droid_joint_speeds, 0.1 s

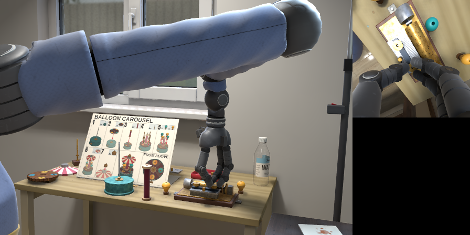R joints 112 50 -118 102 -75 11 170, 764 -372 73, 1 1 -100, 87 -49 0, 3, tips 0 -14 175, 15 8 176, -15 13 178. Torso joints 455. Camera -418 -803 446, 89 43 -14, 43 -90 2

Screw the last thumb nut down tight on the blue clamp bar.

[-0.01, 0.03, 0.00, 0.02, 0.02, 0.01, -0.08, 0.96, 0.000, -0.036, 0.015, 0.000, 0.041, 0.009, 0.000, 0.048, 0.007, 0.000]
